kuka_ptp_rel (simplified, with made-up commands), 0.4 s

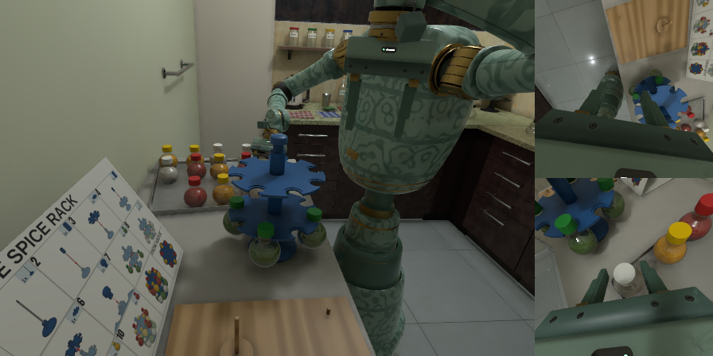R joints 48 48 -78 118 44 -44 -142, 428 -71 101, 46 60 -66, 80 -60 0, 56. L joints 113 68 -86 98 156 -142 -44, 422 403 391, 1 -1 -100, 75 -67 1, 60. Torso joints 417. Base. Camera 738 778 510, -33 -84 -42, -94 34 4

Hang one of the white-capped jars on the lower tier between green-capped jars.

R: PTP_REL {A1 0.06, A2 -0.06, A3 -0.11, A4 -0.27, A5 0.06, A6 0.26, A7 -0.19}
R: GRIP(16.1)
